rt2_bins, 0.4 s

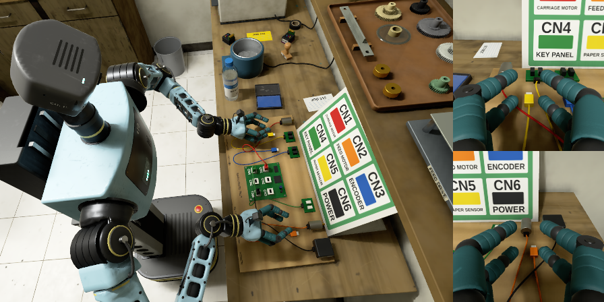R 480 -180 114, 94 1 -34, 1 -100 0, 26, tips 19 -21 131, 19 21 131, -19 21 131, -19 -21 131. L 492 195 74, 97 1 -25, 1 -100 0, 26, tips 19 21 131, 19 -21 131, -19 -21 131, -19 21 131. Base. Camera 349 -366 879, -1 51 -86, 99 -9 -7

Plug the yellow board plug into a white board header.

0 128 128 128 128 128 128 196 128 128 128 128 128 128 128 128 128 128 128 128 135 128 121 128 128 127 197 128 128 128 128 128 128 128 128 128 128 128 128 128 128 128
